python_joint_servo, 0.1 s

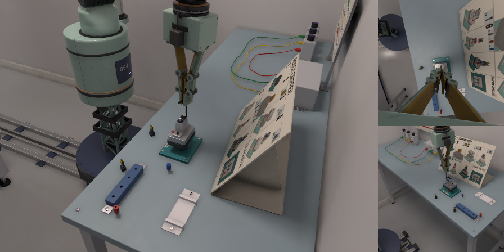R joints 31 32 110 -5 37 78, 634 -380 179, -2 -5 -100, 97 -25 0, 3. Torso joints 159. Camera 928 -1038 629, -31 73 -61, 91 41 2
arm.servo_j([0.537, 0.565, 1.919, -0.085, 0.646, 1.358])
arm.gripper.move(0.003)
torso.move(0.159)

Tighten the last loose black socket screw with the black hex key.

arm.servo_j([0.542, 0.554, 1.941, -0.075, 0.609, 0.998])
arm.gripper.move(0.000)
